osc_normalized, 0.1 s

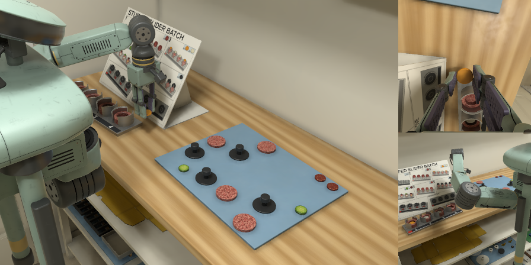R 564 212 91, 0 -1 -100, -99 -10 0, 30. Base. Camera -61 -776 757, 54 64 -54, 77 -64 2

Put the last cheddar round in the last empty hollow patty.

[-0.047, 0.136, -0.016, 0.000, 0.000, 0.000, 0.53, 0.000, 0.000, 0.000]
